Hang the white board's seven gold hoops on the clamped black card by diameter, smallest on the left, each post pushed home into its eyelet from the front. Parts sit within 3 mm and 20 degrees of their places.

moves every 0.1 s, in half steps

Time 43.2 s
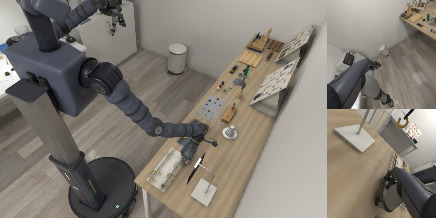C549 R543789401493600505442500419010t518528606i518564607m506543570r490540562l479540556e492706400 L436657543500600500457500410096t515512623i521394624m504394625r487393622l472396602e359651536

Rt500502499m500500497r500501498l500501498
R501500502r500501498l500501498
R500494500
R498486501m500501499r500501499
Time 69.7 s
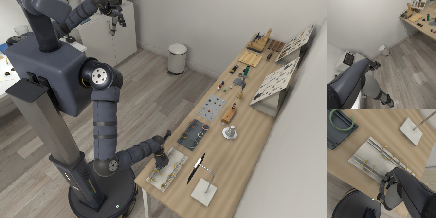C549 R497782397458586530570551451000t518540606i520552608m506544567r490541560l479540554e447691344 L437657543500600500457500410096t515512623i521394624m504394625r487393622l472396602e359651536

R500506500
R504502498
R505500497499500498500
R506498495497500495500
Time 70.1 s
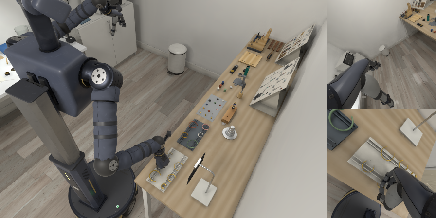C549 R497783396459587529571550450000t518540606i520552608m506544567r490541560l479540554e447692344 L437657543500600500457500410096t515512623i521394624m504394625r487393622l472396602e359651536

R506494495494500492500
R506492495493500490500
R507492497493500490500
R506494495493500490500
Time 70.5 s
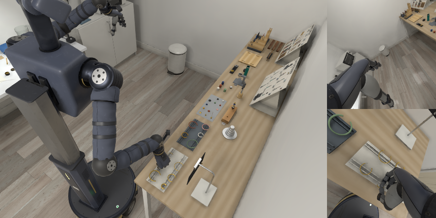C549 R499782395465590525574543448000t518540606i520552608m506544567r490541560l479540554e445692344 L437657543500600500457500410096t515512623i521394624m504394625r487393622l472396602e359651536

R508494494492500488500
R508496494492500488500e496500500
R509498496493500490500
R506500495493500490500
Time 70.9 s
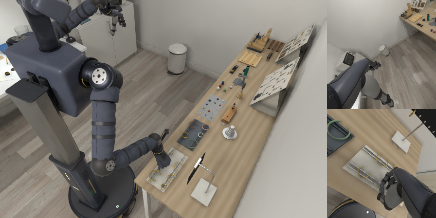C549 R502781394473594519577533446000t517540606i520552608m506544567r490541560l479540554e444692345 L437657543500600500457500410096t515512623i521394624m504394625r487393622l472396602e359651536

R505502496493500490500
R506502495493500490500t500502499i500498498
R506502495492500488500
R506502495492500488500m500500501r500500501
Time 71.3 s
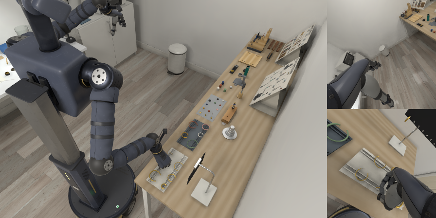C549 R503781392480597515580525445000t517540606i519552608m506544567r490541560l479540554e442694346 L437657543500600500457500410096t515512623i521394624m504394625r487393622l472396602e359651536

R505502497493500490500
R505504496491500491500
R505506496490500489500
R505506497492500488500
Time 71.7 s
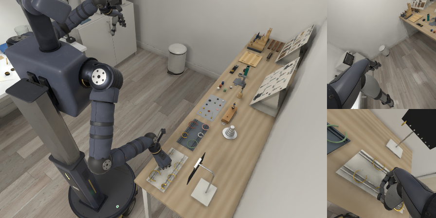C549 R505783391489599508581514443000t517540606i519552608m506543568r490541560l479540554e439696348 L437657543500600500457500410096t515512623i521394624m504394625r487393622l472396602e359651536

R504506498493500490500
R503506496493502490500e500504504
R503508496493500490500e507502501
R504508498492500488500e508502503
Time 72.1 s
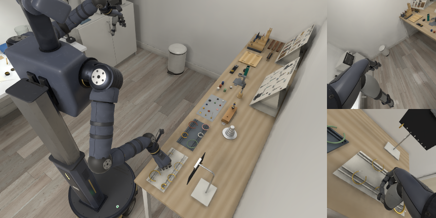C549 R506784390496600502582504443000t517541606i519552607m506543568r490541560l479540554e439697349 L437657543500600500457500410096t515512623i521394624m504394625r487393622l472396602e359651536

R502508499493500490500e506504504
R502508499e504504503
R500508500499500498500e502504504
R500504500e501502502
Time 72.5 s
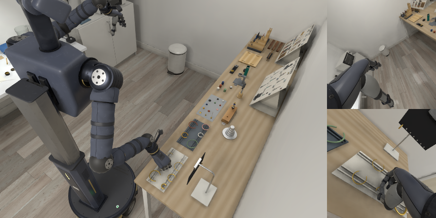C549 R506786390500600500582500443000t517541606i519552607m506543568r490541560l479540554e440698350 L437657543500600500457500410096t515512623i521394624m504394625r487393622l472396602e359651536

hold
hold
hold
Rt500501500i500499500
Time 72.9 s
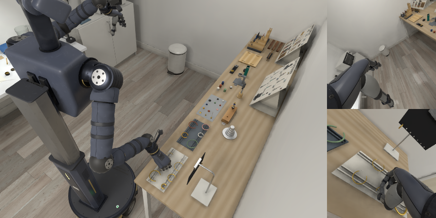C549 R506786390500600500582500443000t517541606i519552607m506543568r490541560l479540554e440698350 L437657543500600500457500410096t515512623i521394624m504394625r487393622l472396602e359651536

Rt500500499i500499500
Rt500498500i500502500
Rt500497500i500503500
Rt500496501i499505500
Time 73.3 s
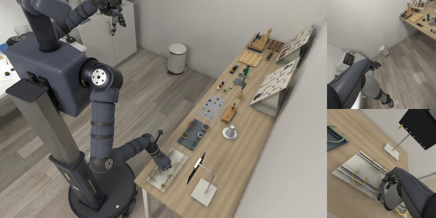C549 R506786390500600500582500443000t517539606i519554607m506544568r490541560l479540554e440698350 L437657543500600500457500410096t515512623i521394624m504394625r487393622l472396602e359651536

Rt500496500i499506500m500500501r500500501l500500501
Rm500500502r500500502l500500502
Rm500500502
R500498500m500499503r500500502l500499502
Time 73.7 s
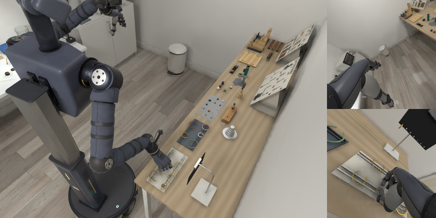C549 R506786390500600500582500443001t517535606i518559607m506543570r490541562l479540556e440698350 L437657543500600500457500410096t515512623i521394624m504394625r487393622l472396602e359651536

R500494500m500499503r500500502l500499503
R500490500m500500502r500500502
R500484500m500500502r500500502
R500480500
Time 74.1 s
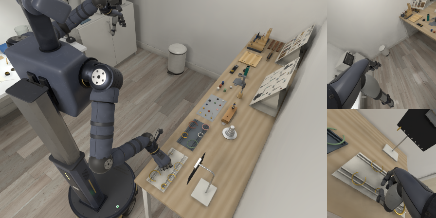C549 R506783390500600500582500443001t517535606i518559607m506543572r490541565l478539559e440697349 L437657543500600500457500410096t515512623i521394624m504394625r487393622l472396602e359651536

R500476500m500501502r500499501
R500480500r500499501
hold
hold
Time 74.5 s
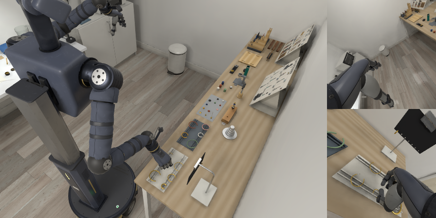C549 R506780390500600500582500443002t517535606i518559607m506543574r490540566l478539559e439696348 L437657543500600500457500410096t515512623i521394624m504394625r487393622l472396602e359651536

R500500500
hold
R498496501500490500500t500491501i499509500
R498490501499472498500t500491499i499511500e515468471
R498488501499456498500t500490500i499510500
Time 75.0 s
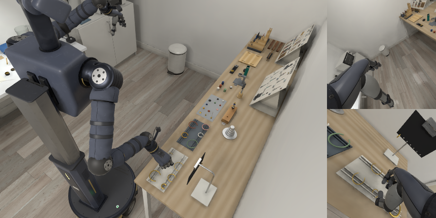C549 R506778390501600500589499455014t517527606i517568608m506544574r490540566l478539559e441693345 L437657543500600500457500410096t515512623i521394624m504394625r487393622l472396602e359651536

R496492502500450500500
R495494504502448499500
R494496507501448497500e530452466
R494498505499448498500
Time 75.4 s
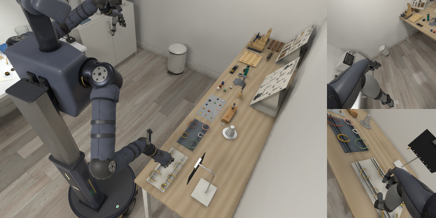C549 R505778391502600500600498493019t517524606i517571608m506544574r490540566l478539559e447682337 L437657543500600500457500410096t515512623i521394624m504394625r487393622l472396602e359651536

R494502505500448500500
R495506504502450499500
R495508504502450499500
R497510504500454500500
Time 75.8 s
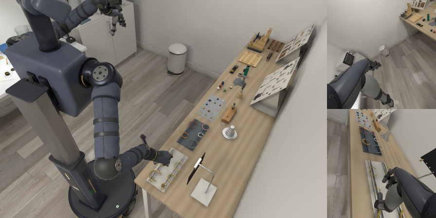C549 R504779393502600501595498531019t517524606i517571608m506544574r490540566l478539559e453675334 L437657543500600500457500410096t515512623i521394624m504394625r487393622l472396602e359651536

R498514501499462498500e525488497
R498512501501474497500e513496500
R498506501500488500500e504498500
hold
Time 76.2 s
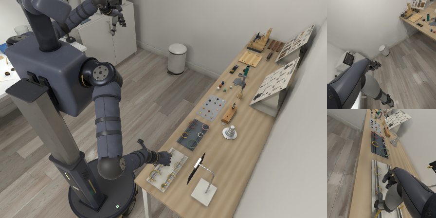C549 R504781393503600501589497546019t517524606i517571608m506544574r490540566l478539559e457673333 L437657543500600500457500410096t515512623i521394624m504394625r487393622l472396602e359651536

hold
hold
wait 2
R502500499500490500500
R501502497500478500500
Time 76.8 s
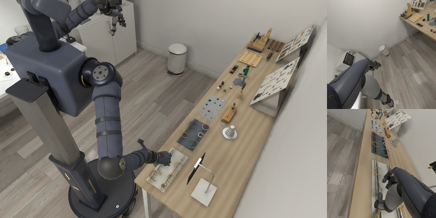C549 R504781393503600501588497548019t517524606i517571608m506544574r490540566l478539559e457673333 L437657543500600500457500410096t515512623i521394624m504394625r487393622l472396602e359651536

R500504496501474502500
R500506496501474502500
R501508497502474499500
R501512497502476499500
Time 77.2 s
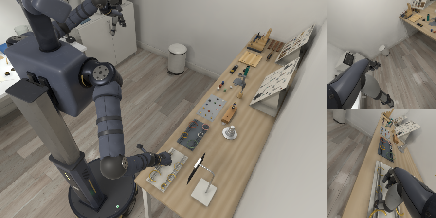C549 R504782392502600502576497564019t517524606i517571608m506544574r490540566l478539559e459672333 L437657543500600500457500410096t515512623i521394624m504394625r487393622l472396602e359651536

R499514498500486500500
R500514500
R501512502
R500508500
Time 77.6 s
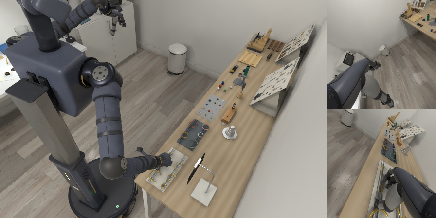C549 R504785392502600502572497569019t517524606i517571608m506544574r490540566l478539559e458675334 L437657543500600500457500410096t515512623i521394624m504394625r487393622l472396602e359651536

R500504500
R500502500
hold
Rt500499501
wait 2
Rt500505500i500495500
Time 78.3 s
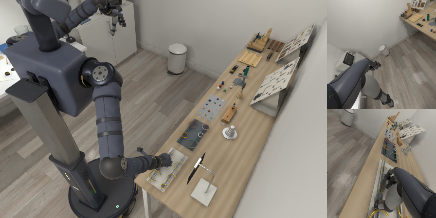C549 R504786392502600502572497569019t517523606i517571608m506544574r490540566l478539559e458675334 L437657543500600500457500410096t515512623i521394624m504394625r487393622l472396602e359651536

R498502501500498500500
Ri500495500
Ri501495500
Ri501495500
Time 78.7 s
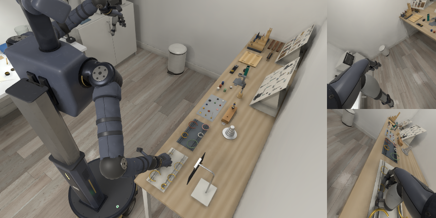C549 R504786392502600502572497570011t517528606i517565608m506544574r490540566l478539559e458675334 L437657543500600500457500410096t515512623i521394624m504394625r487393622l472396602e359651536

Rt501501500i501495500
Rt501499500i500499499
Rt501501499i500498498m500500498r500501498l501500499
Rm500500497r500500497l501500497
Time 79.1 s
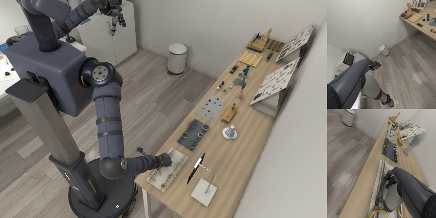C549 R504786392502600502572497570011t517528606i518563608m506544574r490540565l479539559e458675334 L437657543500600500457500410096t515512623i521394624m504394625r487393622l472396602e359651536

R500500500t500503500i500496499m500500497
Rm500500497r500500497
Rm500500497r500500497l500501498
hold
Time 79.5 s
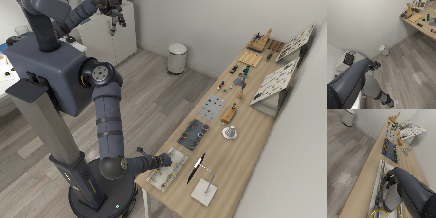C549 R504786392502600502572497570010t517529606i518564608m506544570r490540562l479539556e458675334 L437657543500600500457500410096t515512623i521394624m504394625r487393622l472396602e359651536

R500498500t500502499m500500497r500501498l500501498
R500492500
R500484500
R500480500
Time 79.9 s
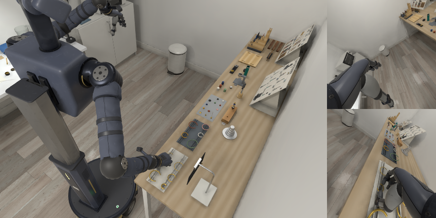C549 R504784392502600502572497570010t517529607i518564608m506544567r491541560l479540554e459674334 L437657543500600500457500410096t515512623i521394624m504394625r487393622l472396602e359651536

R500480500
R502478499e498484492
R500482500e492488493
hold
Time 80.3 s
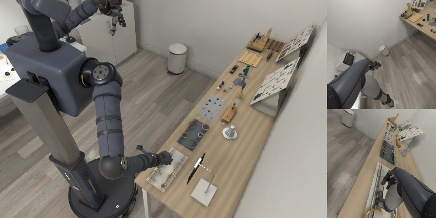C549 R504780392502600502572497570010t517529607i518564608m506544567r491541560l479540554e459670332 L437657543500600500457500410096t515512623i521394624m504394625r487393622l472396602e359651536

R500498500
hold
hold
R503488496514514496500
R506474493525528493500
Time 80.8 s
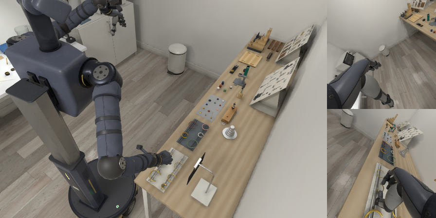C549 R505778392503600506574494566010t518529607i518564608m506544567r491541560l479540554e454671332 L437657543500600500457500410096t515512623i521394624m504394625r487393622l472396602e359651536

R506470490533534491500
R511472490537534489500
R516476486538532491500
R523476487539530493500
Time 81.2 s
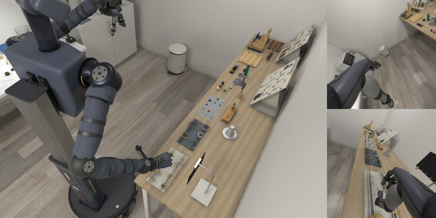C549 R507773391513596527586476545010t518529607i518564608m506544567r491541560l479540554e427681339 L436657543500600500457500410096t515512623i521394624m504394625r487393622l472396602e359651536

R526478485542528496500
R526480485545526497500
R528480485546524498500
R528480485545524501500
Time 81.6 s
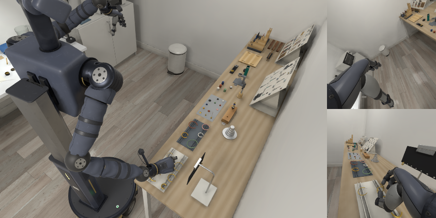C549 R514767388525580555592463513010t518529607i518564608m506544567r491541560l479540554e420690348 L437657543500600500457500410096t515512623i521394624m504394625r487393622l472396602e359651536

R531480485545522505500
R532482487545520507500
R532486487545520507500
R532488487545520510500t499502498r499501499
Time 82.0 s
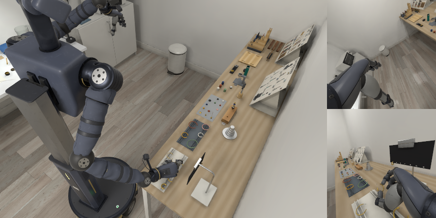C549 R521762386532559574593467486010t518529607i518564608m506544567r491541560l479540554e422694351 L437657543500600500457500410096t515512623i521394624m504394625r487393622l472396602e359651536

R531488485544520513500e517518512
R530488488544520514500
R528488489545520516500
R531490490543520517500
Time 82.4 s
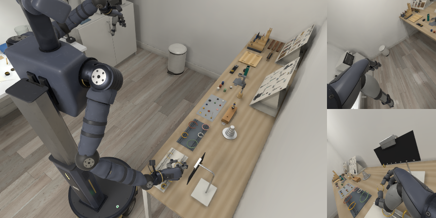C549 R528758384539535585592486464010t517529606i517564609m506544567r490542559l479540554e426697353 L437657543500600500457500410096t515512623i521394624m504394625r487393622l472396602e359651536

R530494488542520518500
R529494491542520518500
R529494491542520518500
R527494492541520521500
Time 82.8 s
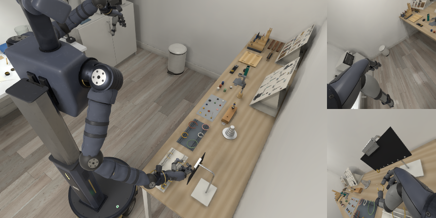C549 R534756382547515587587509451010t517529606i517564609m506544567r490542559l479540554e430699353 L437657543500600500457500410096t515512623i521394624m504394625r487393622l472396602e359651536

R527496492539522521500
R530496493539522521500
R533496491534518520500
R536496492525514515500
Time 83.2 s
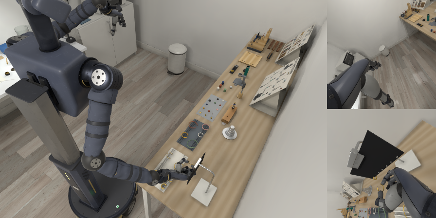C549 R542754379561497579573541445010t517529606i517564609m506544567r490542559l479540554e432699353 L437657543500600500457500410096t515512623i521394624m504394625r487393622l472396602e359651536

R532498492515510508500
R525498493
R517498494
R508500494
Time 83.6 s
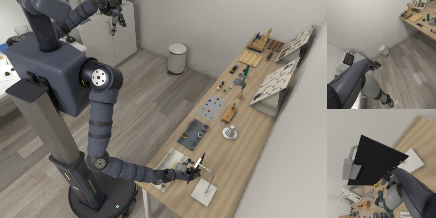C549 R547754377564494576569547445010t517529606i517564609m506544567r490542559l479540554e436700353 L437657543500600500457500410096t515512623i521394624m504394625r487393622l472396602e359651536

hold
hold
hold
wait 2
R502500499504500503500
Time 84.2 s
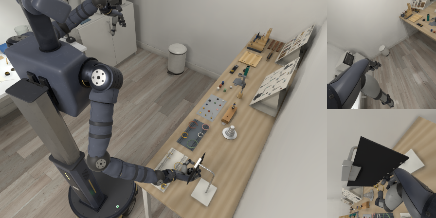C549 R548754377564494576569547445010t517529606i517564609m506544567r490542559l479540554e436700353 L437657543500600500457500410096t515512623i521394624m504394625r487393622l472396602e359651536

R502500499504500505500
R502500499
R504500498501500502500
R504500498
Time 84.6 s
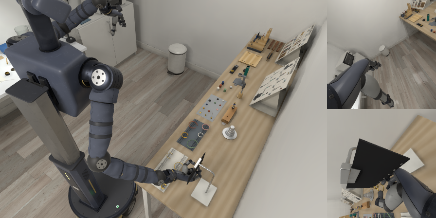C549 R549754377565494576568550446010t517529606i517564609m506544567r490542559l479540554e437699352 L437657543500600500457500410096t515512623i521394624m504394625r487393622l472396602e359651536

R503500496
hold
hold
hold
R504498498
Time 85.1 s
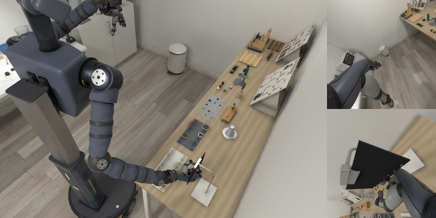C549 R549754376565494576568550446010t517529606i517564609m506544567r490542559l479540554e438699351 L437657543500600500457500410096t515512623i521394624m504394625r487393622l472396602e359651536

R507498497502500499500
R508500494
R508500494
R506500495
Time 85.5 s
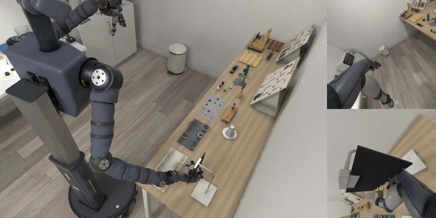C549 R550754375564493576568550447010t517529606i517564609m506544567r490542559l479540554e440698351 L437657543500600500457500410096t515512623i521394624m504394625r487393622l472396602e359651536

hold
R502500499
hold
hold
R500500500
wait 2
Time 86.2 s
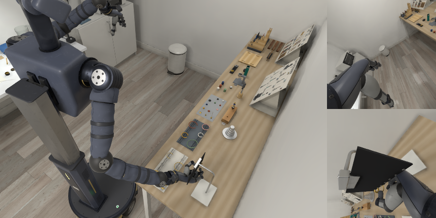C549 R551754375564493576568550447010t517529606i517564609m506544567r490542559l479540554e440698351 L437657543500600500457500410096t515512623i521394624m504394625r487393622l472396602e359651536

hold
Rt500501500i501497499
R499500498t500499500i500499500
Rt500498500i500502500
R498500496t500497501i500503500
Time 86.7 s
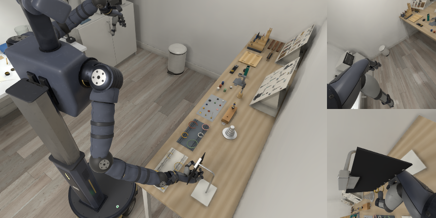C549 R551754375564493576568550447012t517528606i517565609m506544567r490542559l479540554e440698351 L437657543500600500457500410096t515512623i521394624m504394625r487393622l472396602e359651536

R492502493t499496500i499505500
R485502487t499493500i499509499m500500503r500499503l500500502
R471506476497502504500i499507499m500500505r500498503l501498503
R458510467494502507500t500496500m500500506r500498504
